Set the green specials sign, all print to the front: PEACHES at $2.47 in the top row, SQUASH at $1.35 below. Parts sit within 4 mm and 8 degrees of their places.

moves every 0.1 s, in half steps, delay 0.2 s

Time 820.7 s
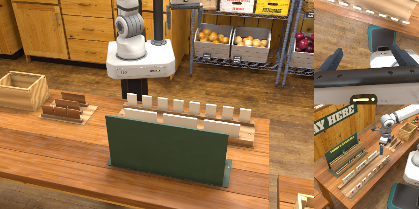C533 R524622580501600500400501495110e466543650

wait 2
R498500499 B500500501
B500500502
B500500503
B500500505
R498500499 B500500507
R498500499500502500500 B501500510
R497500501 B501500511
R497500501 B501500512
R495500498500502500500 B500500513
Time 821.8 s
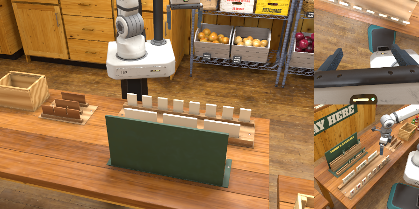C533 R524621580501600500400501494110e466543650

R493498497 B501500514
R491500496500502500500 B501500516
R490500493500502500500 B501500517
R490500493500504500500 B501500518
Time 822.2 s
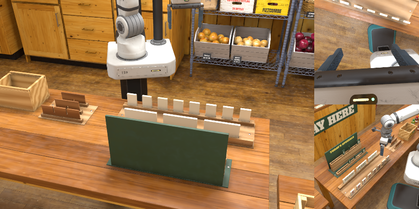C533 R525621581501600500400501493110e466543650

R489498495500504500500 B501500520
R488500492500504500500 B501500521
R486500492500504500500 B501500522
R486500492500506500500 B501501523
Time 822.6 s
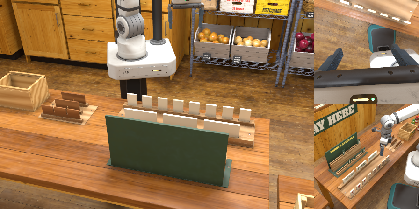C533 R525621581501600500400501493110e466543650

R484502491500506500500 B501501524
R482500492500506500500 B501501526
R483498490500504500500 B501501527
R483500488500506500500 B501501527
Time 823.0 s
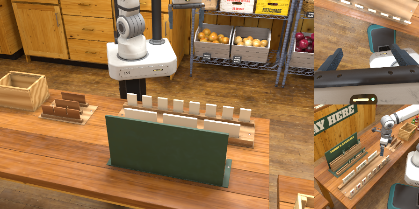C533 R526621582501600500400501492110e466543650

R482500487500506500500 B501501528
R479500488500506500500 B502501530
R479500488499506502500 B501501531
R479500488499508502500 B501501532
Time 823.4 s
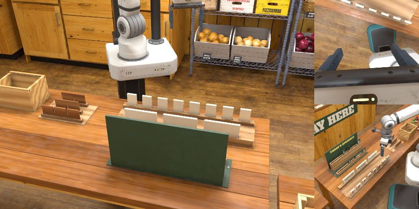C533 R526621582501600500400501492110e466543650

R478500486500508500500 B501501532
R476500485500508500500 B501502532
R474502484500508500500 B501502533
R474500486500508500500 B502502534
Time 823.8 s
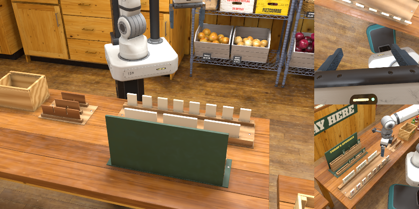C533 R527621582501600500400501491110e467543651

R474500484500508500500 B502502535
R475500482500510500500 B501502535
R474500484500510500500 B501502536
R472498485500510500500 B501502536
